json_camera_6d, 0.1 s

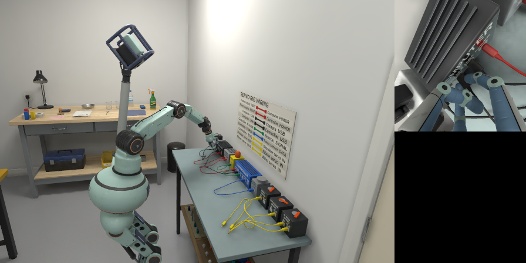R 156 132 1973, 44 81 38, -83 53 -17, 25, tips 0 28 100, 10 12 143, -16 8 146. Base. Camera 795, 3 -95 -32
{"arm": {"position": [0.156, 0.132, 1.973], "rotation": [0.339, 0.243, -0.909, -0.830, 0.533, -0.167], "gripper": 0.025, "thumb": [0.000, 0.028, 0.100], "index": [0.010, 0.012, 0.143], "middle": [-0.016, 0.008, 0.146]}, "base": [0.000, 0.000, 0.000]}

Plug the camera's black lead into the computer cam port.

{"arm": {"position": [0.163, 0.135, 1.974], "rotation": [0.337, 0.242, -0.910, -0.829, 0.534, -0.166], "gripper": 0.010, "thumb": [0.000, 0.029, 0.107], "index": [-0.008, 0.002, 0.132], "middle": [0.008, 0.002, 0.133]}, "base": [0.000, 0.000, 0.000]}
